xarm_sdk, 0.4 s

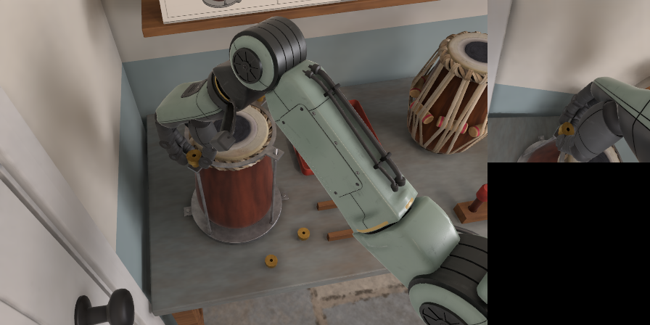R 436 439 290, 0 0 -100, 43 91 0, 17, tips 21 36 148, 31 72 150, 8 72 149, -14 52 68. Base. Camera 32 329 795, 61 4 -79, 2 -100 -3
arm.set_servo_cartesian([436.2, 438.7, 290.1, 179.9, 0.1, 154.8])
arm.set_gripper_position(125)
arm.move_thumb(20.7, 35.8, 148.3)
arm.move_index(31.2, 71.6, 150.1)
arm.move_middle(7.9, 72.1, 149.1)
arm.move_ring(-13.6, 52.1, 67.6)
base.move(0.0, 0.0, 0.0)

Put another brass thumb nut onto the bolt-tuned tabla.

arm.set_servo_cartesian([436.5, 438.7, 291.1, 179.9, 0.2, 155.0])
arm.set_gripper_position(174)
arm.move_thumb(20.6, 31.0, 148.6)
arm.move_index(31.4, 75.7, 150.5)
arm.move_middle(8.0, 76.1, 149.5)
arm.move_ring(-13.6, 52.2, 67.6)
